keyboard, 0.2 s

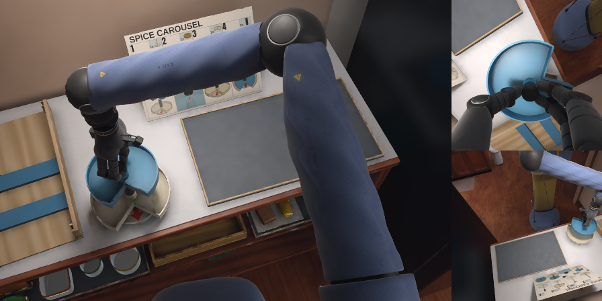R -290 1119 623, -1 100 1, -26 0 -97, 24, tips 0 -19 177, 15 27 178, -15 26 178. Base. Camera 1339, 0 86 51, 100 0 0

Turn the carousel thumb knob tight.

> d1 s1 e19 x15
